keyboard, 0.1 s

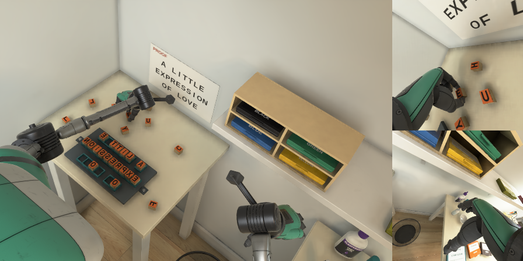R 277 787 354, 0 100 0, 88 0 47, 96, tips 15 -12 123, 21 106 124, 4 106 125, -13 107 122, -28 104 102. L -106 1038 890, -20 98 -6, 30 0 -95, 11, tips 15 -27 124, 15 -62 125, 6 -44 73, -10 -40 65, -21 -40 59. Base. Camera 1060, 10 77 63, 99 -13 0

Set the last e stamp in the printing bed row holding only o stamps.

L> a1 r1 x11 middle 0 0 -1
